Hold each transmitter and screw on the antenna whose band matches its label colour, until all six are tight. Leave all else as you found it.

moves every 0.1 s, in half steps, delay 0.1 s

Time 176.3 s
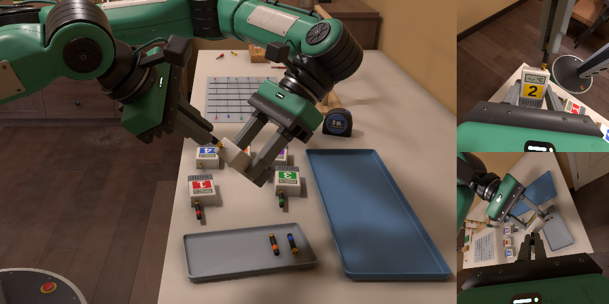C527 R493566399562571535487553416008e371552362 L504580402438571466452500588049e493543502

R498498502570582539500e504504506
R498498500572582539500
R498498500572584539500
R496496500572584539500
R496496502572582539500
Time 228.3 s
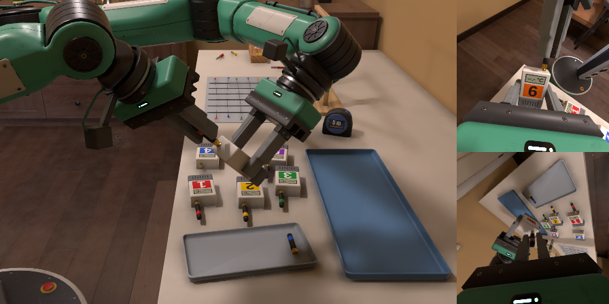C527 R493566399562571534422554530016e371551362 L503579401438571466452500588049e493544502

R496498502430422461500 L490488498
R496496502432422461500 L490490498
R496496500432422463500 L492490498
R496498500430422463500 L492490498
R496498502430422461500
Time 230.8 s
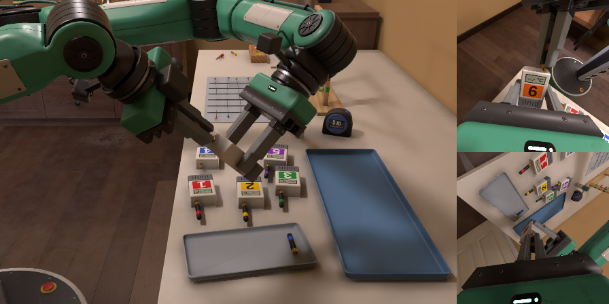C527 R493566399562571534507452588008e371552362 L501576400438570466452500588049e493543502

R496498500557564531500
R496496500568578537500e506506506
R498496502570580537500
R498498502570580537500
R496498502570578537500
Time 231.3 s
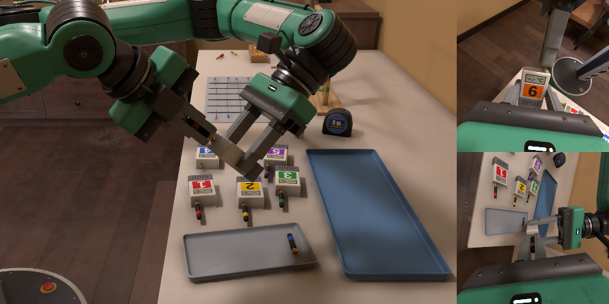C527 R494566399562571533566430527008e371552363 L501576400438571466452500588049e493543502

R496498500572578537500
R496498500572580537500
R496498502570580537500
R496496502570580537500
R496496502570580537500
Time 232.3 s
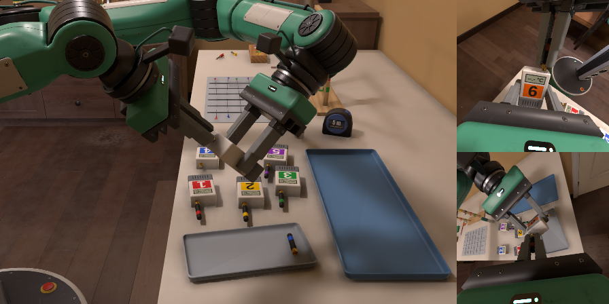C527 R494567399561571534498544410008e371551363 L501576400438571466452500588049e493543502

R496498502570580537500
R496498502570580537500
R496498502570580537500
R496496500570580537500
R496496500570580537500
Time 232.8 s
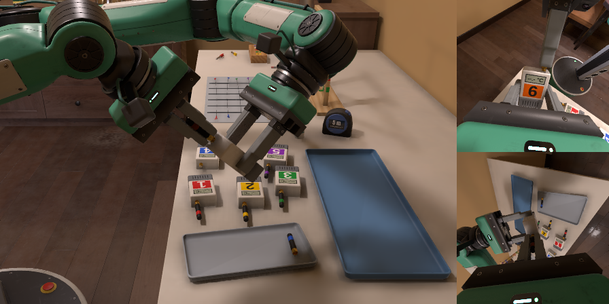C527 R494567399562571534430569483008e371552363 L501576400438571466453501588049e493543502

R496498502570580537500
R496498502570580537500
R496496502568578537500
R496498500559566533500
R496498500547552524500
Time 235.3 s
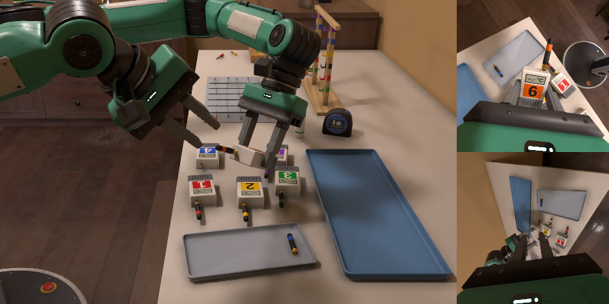C527 R493566399562571534436571470026e371551362 L511595435471588464423500563049e486550535

R498498498430420461500 L494524626533456482500
R496496502430420461500 L494522630535454486500
R496496502430422461500 L492522630535454488500
R496498500430422461500 L490528628535456490500e453528554
R496498500430422461500 L491546610532464493500e462526540
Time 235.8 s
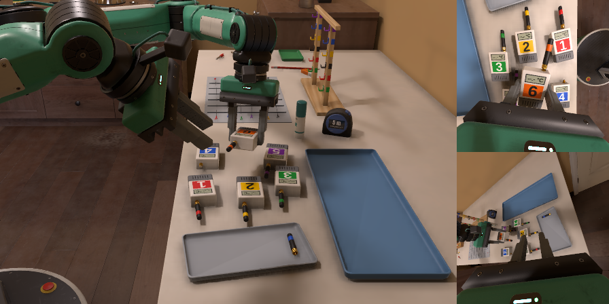C527 R493566399562571534509536407026e371552362 L510603470497599485403501524049e471559559

R496498500432420463500 L492564584526472497500
R498498500430420463500 L496566548514484501500
R498498500430420461500 L497556518
R496496500432420461500 L498536502
R494496500432422461500 L498518500
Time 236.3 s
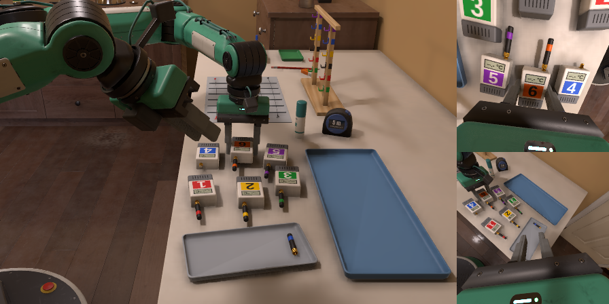C527 R493566399562571534573464443026e371552362 L509620485499600500400499507049e464562567

R496496500430422461500 L496506500
R496498502432424463500
R496498502445438469500
R496498500463458480500 L498498502500500500517
R498498500480478489500
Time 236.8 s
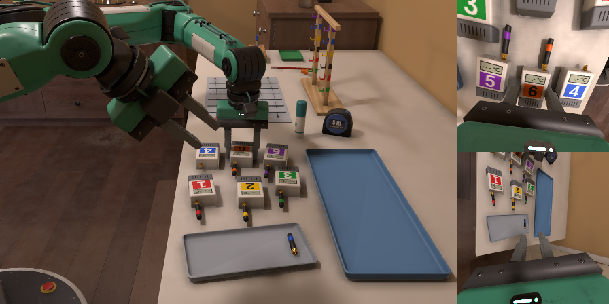C527 R493566398562571534564429530026e370552362 L509621485500600500400500507059e464562567

L498498500
hold
R496496500
hold
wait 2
L498480500
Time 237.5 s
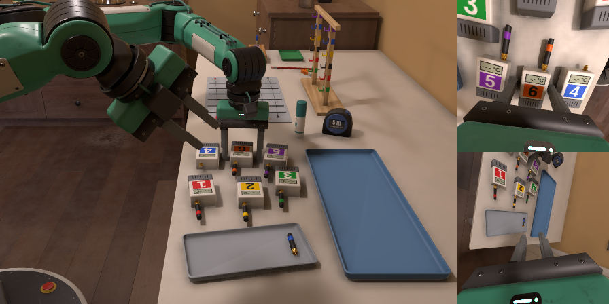C527 R493566398562571534562429534026e370552362 L509621485500600500400500507066e464562567

L498456498500502500500
L501426488500512500500
L503410474500528500500
L508436446500556500500
L516472421500582500460
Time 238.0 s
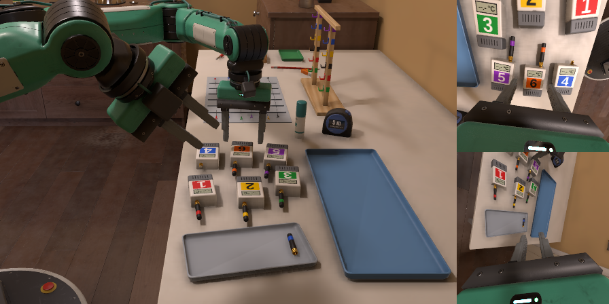C527 R493566399562571534562429534026e370552362 L509607482500600500402500518066e466561565

L520492409500594500460
L518498409500594500460
L516500411500594500479
L516500411500596500500
Re504502506 L518500411498596500500e540472416
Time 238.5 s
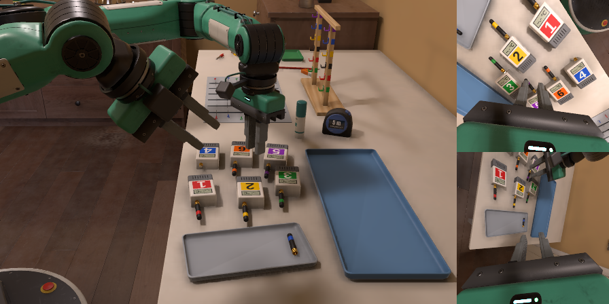C527 R493566398562571534562429534026e371552362 L515604459500600500449499586020e481553545

L518500411498596500500e534468415
L518498411498596500500
L518498411500596500500
L516500411500596500500
L516500411498596500500
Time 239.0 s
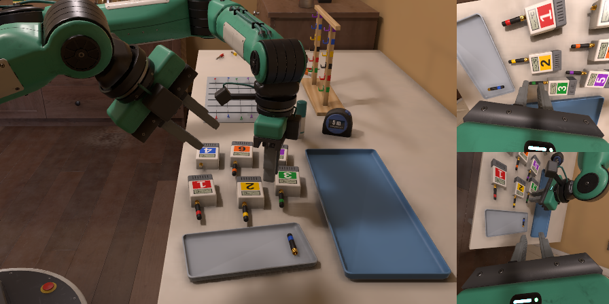C527 R493566398562571534562429534026e371552362 L521605434499600501538500592020e490547521

L518500411498594500500e512490406
L518504413498594500500e509490402
L516516421498586500500
L511532432498572498500
L506538460498544498500
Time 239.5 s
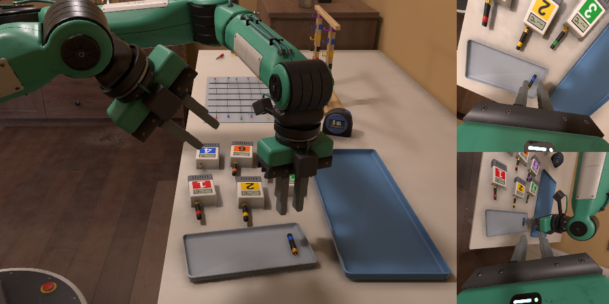C527 R493566398562571534562429534026e371552362 L526607409499600500596501529020e493545496

L501536486500518498500
L500520500500506498500
hold
hold
hold
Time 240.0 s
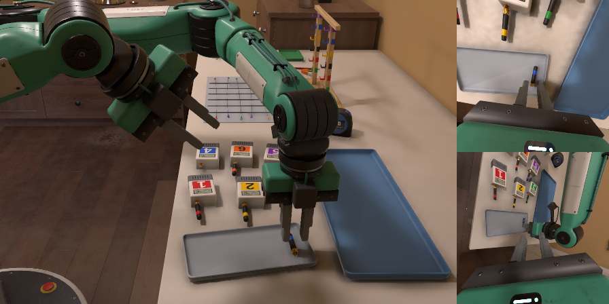C527 R493566399562571534562429534026e371552362 L528614404500600500600500507020e494548490

L498510500
L498522500
L496526500
L496524502
L496514502500502500500
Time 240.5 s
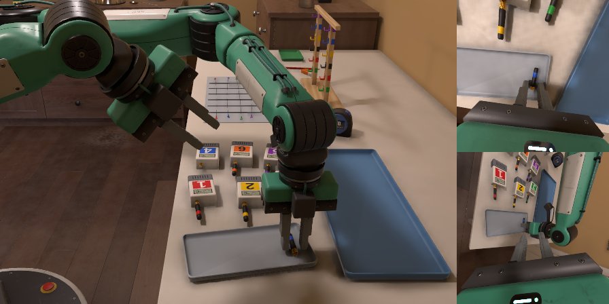C527 R493566398562571534562429534026e371552362 L528619403500600500600500508020e494550489

hold
L498496500
hold
L498496500500500500480
hold
hold
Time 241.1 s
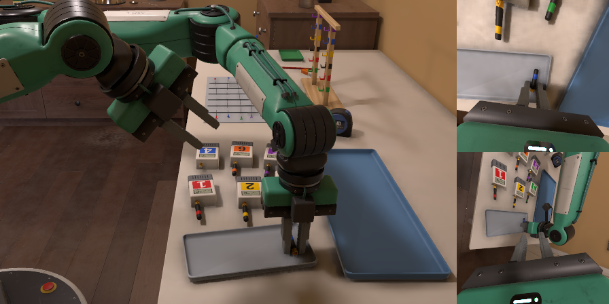C527 R493566398562571534562429534026e371552362 L528621403500600500600500507009e494551489

hold
L498494502
L498480502
L496458500500498500500e498480496
L492424502504488500500
L488400505510474502500
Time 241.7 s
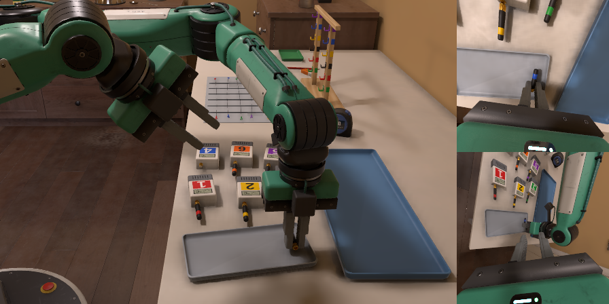C527 R493566398562571534562429534026e371552362 L528617403500600500600500507009e494549490

L478410509522450505500
L467432513530426509500e492470450
L461450510531416515500e490476449
L459456510529414521500
L458462508527414525500
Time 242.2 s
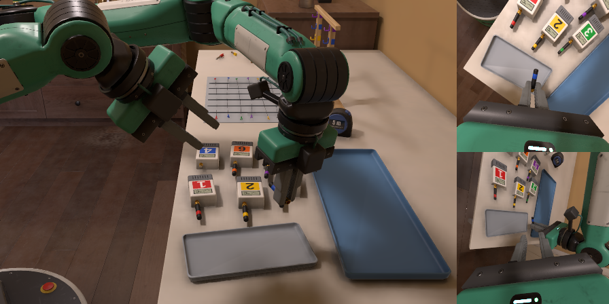C527 R493566398562571534562429534026e371552362 L521596406487598517582501558009e492540483

L456462506523412529500
L456462502514412533500e504508510
L458460500508414534500e506508534
L460460496502414536500e507514560
L464462492498416534500e506518578
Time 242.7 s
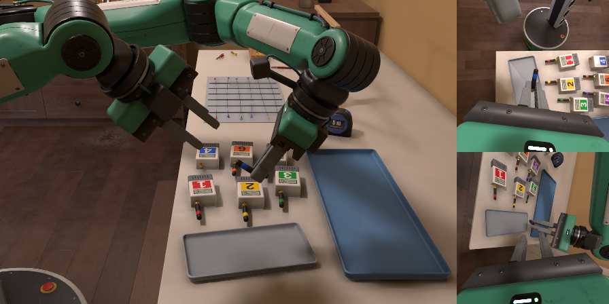C527 R493566398562571534562429534026e371552362 L510585407447585506512500599009e492541484

L468460491495428530500e502516582
L470462491493444522500e499510572
L472468489493464514500
L476472489496484506500
L484482491
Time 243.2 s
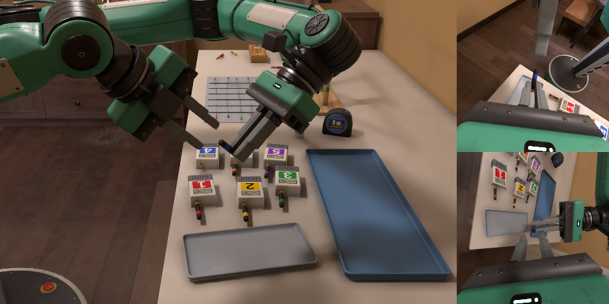C527 R493566399562571534562429534026e371552362 L502576404436569467454500589009e493543504

hold
hold
hold
hold
L484490495
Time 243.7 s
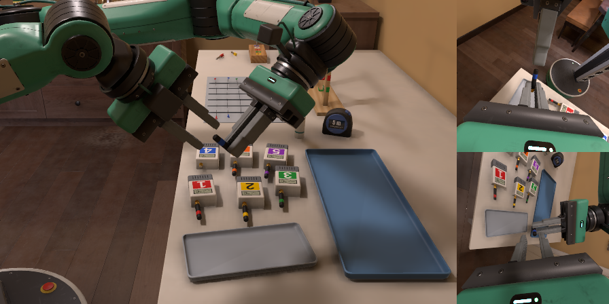C527 R493566399562571534562429534026e371552362 L500574403436569466452500588009e493543505

L472480489500498500500
L469474487
L472472489
L482482493
L494492498
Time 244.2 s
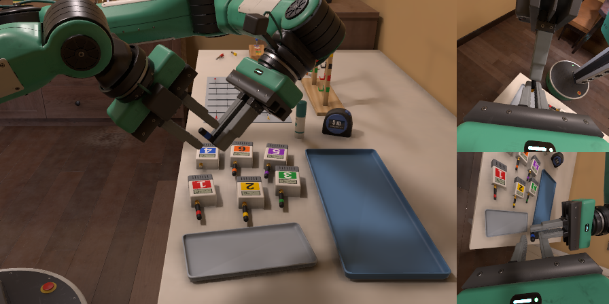C527 R493566398562571534562429534026e371552362 L495569400436569465452500588009e493542505

hold
R496498502500500500474
hold
R496498500
hold
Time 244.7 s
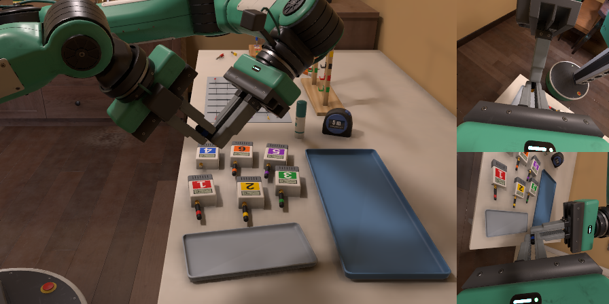C527 R493566399562571534562429534008e371552362 L495569400436569465452500588009e493542504

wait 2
L496498500498502500517
hold
L496496502500500500500
hold
L504502504500500500540
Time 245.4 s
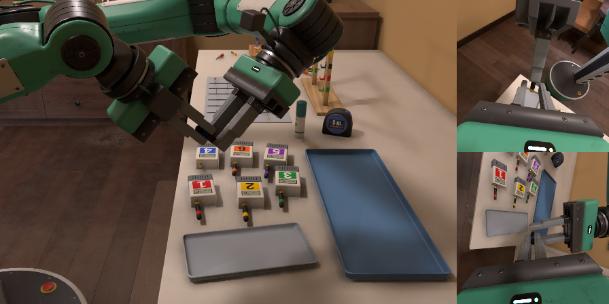C527 R493566398562571534562429534008e371552362 L494569400436569465452500588026e493542504

L516510511
L522522533502494496500
L521538563509482488500
L510544589513470481500
L493544604517462475500
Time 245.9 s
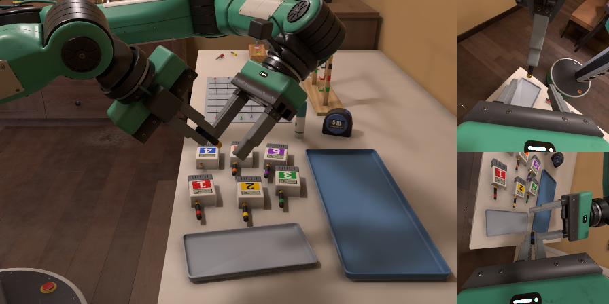C527 R493566398562571534562429534008e371552362 L499575407441572463446499584066e492544512

L485544609523458475500
L483544611525456477500
L483544611527458477500
L483542613529458479500
L483544617531458483500
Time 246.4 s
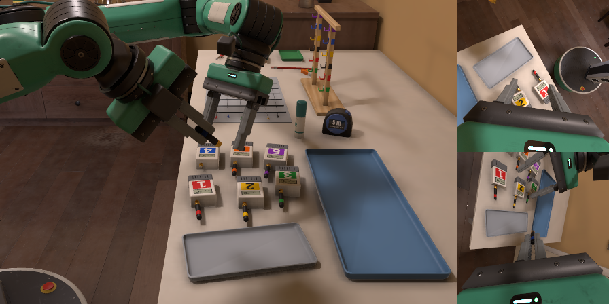C527 R493566398562571534562429534008e370552362 L496588437475590463418500557066e481552545

L481544617533458487500e449534570
L481542617533458489500e451534558
L479540617534458492500e452532552
L479544607532462495500
L482548585526470497500
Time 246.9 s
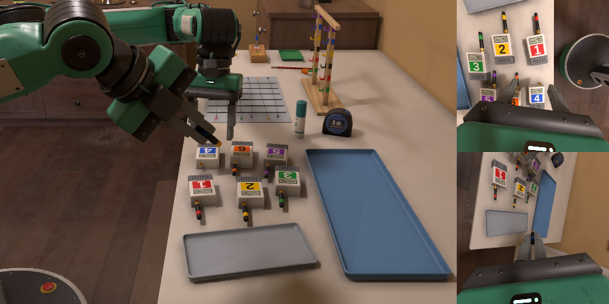C527 R493566399562571534562429534008e371552362 L492600470498599486402500519066e466562565

L487548557518480499500
L493542530510490500500
L495528512504496500500
L498510504
hold
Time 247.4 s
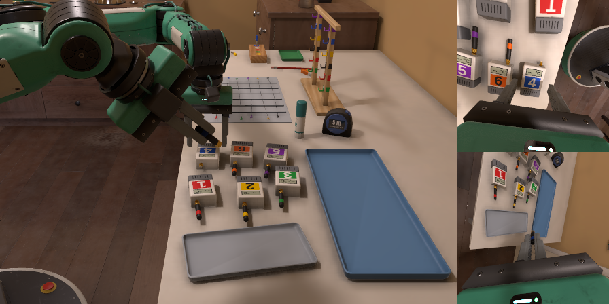C527 R493566398562571534562429534008e371552362 L489613483500600500400500501066e459564571

hold
L498514500
L500530500e502502498
L500536500e502504498
L498534502
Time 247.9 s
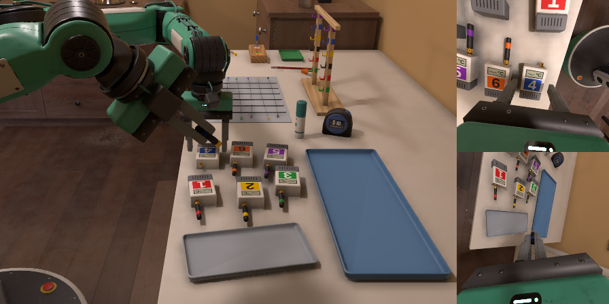C527 R493566398562571534562429534008e371552362 L489616483500600500400500501066e459564571

L496520502
hold
hold
hold
L498498500500500500460
L498498500500500500460
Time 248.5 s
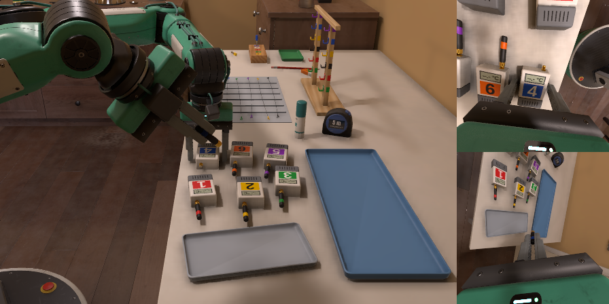C527 R493566398562571534562429534008e371552362 L489621483500600500400500501066e459564571

L498496500500500500460
L498496500500500500490
L498488500500500500490
L498470500500500500490
L500442492498504500500
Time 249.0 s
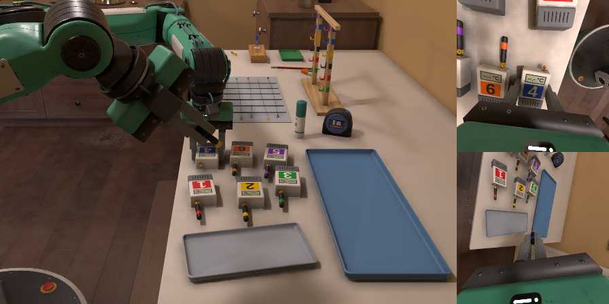C527 R493566398562571534562429534008e371552362 L489621483500600500400500501049e459564571

L503410478494508500500
L512408449486518501500e533494472
L524434411476532503500e550488452
L531458383470544507500
R498498500 L532470375466548508500
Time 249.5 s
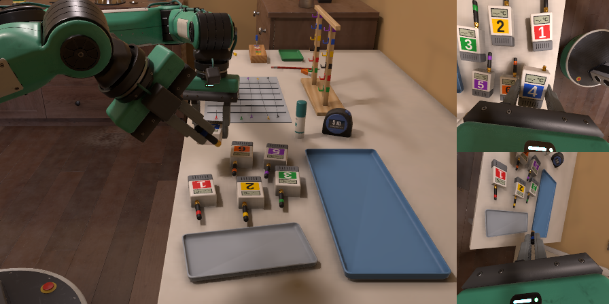C527 R493566399562571534562429534008e371552362 L493602472498599489401500516049e466562565

L532474373465546512500
L530476375465546514500
L528476375467548518500
L528474377469548521500e555458386
L528474377471546523500
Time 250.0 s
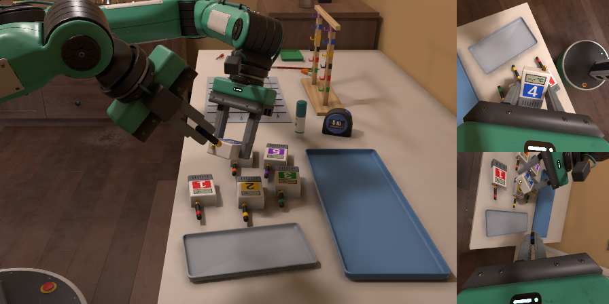C527 R493566398562571534562429534008e371552362 L502594437474590466419499559049e482552543

L528474381473544525500
L521476397479540523500
L512478420485530517500
L498476448491520512500
L485474469496510506500
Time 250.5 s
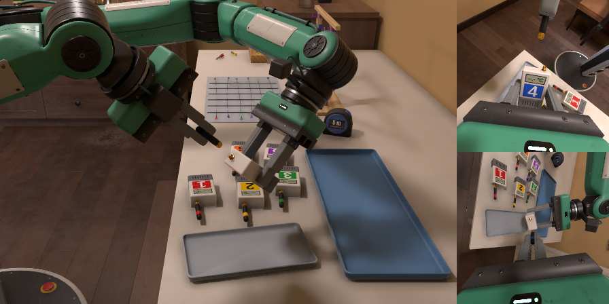C527 R493566398562571534562429534008e371552362 L509588408442573465448500585049e493546508

L485478483
L490488496
L496496500
hold
hold
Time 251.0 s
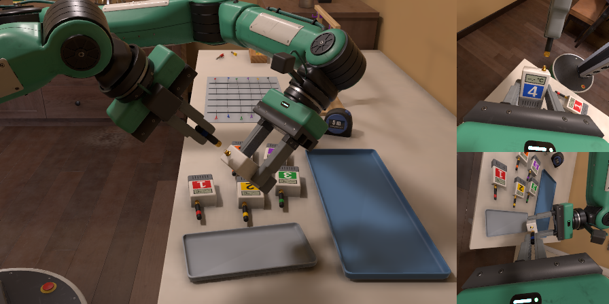C527 R493566398562571534562429534008e371552362 L507584403438571466452500588049e493545502

L492488498e500492490
L488480493e501490488
L488480493e500496490
L490488496e500496490
L494492498
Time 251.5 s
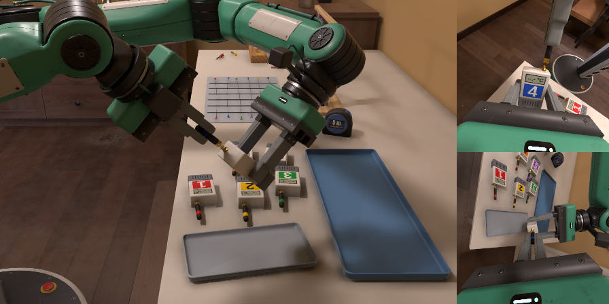C527 R493566398562571534562429534008e371552362 L505581402438571466452500588049e493544502

L494492500
L494492500
R496496502504506502500 L492492500
R496498502529534515500 L494494500
R498498502557562531500
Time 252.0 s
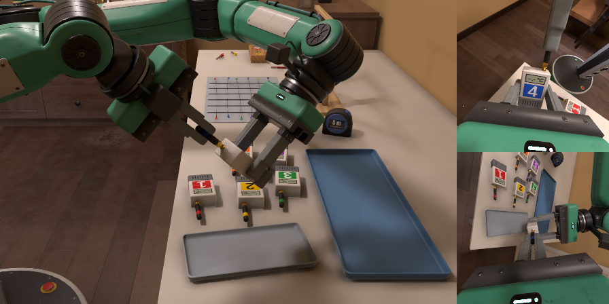C527 R493566398562571534563430532008e371552362 L505580402438571466452500588049e493543502

R498498500568576537500
R498498502568578537500
R498498502568578537500
R498498502570580537500
R498500502570580537500
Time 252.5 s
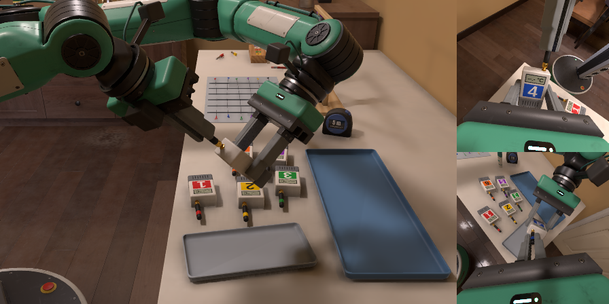C527 R493566398562571534574462445008e371551362 L504580401438571466452500588049e493543502

R498500502570578537500e504510506
R498498502568578537500
R498498502568578537500
R498498502570578537500
R498498502570580537500
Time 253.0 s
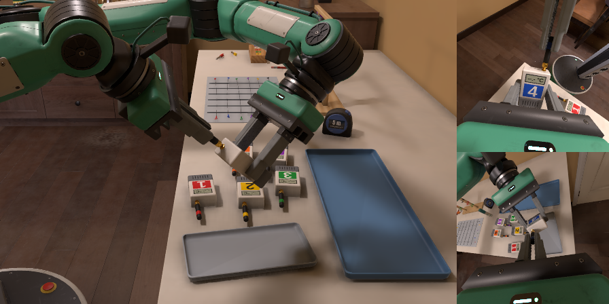C527 R493566398562571534512534407008e371552362 L504580402438571466452500588049e493543502

R498498502570580537500
R498498502570578537500
R498498502570578537500
R498498502570578537500
R498498502570578537500e506506506 L496496500498500502500
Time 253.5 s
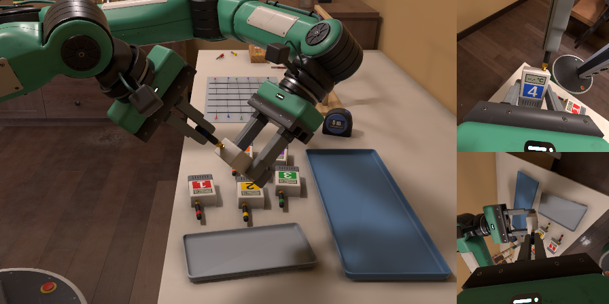C527 R493566398562571534437571467008e370551362 L504580401438571466452500588049e493543502

R498498502568578537500
R498498502570578537500
R498500502570578537500
R498498502570578537500
R498498502564574535500
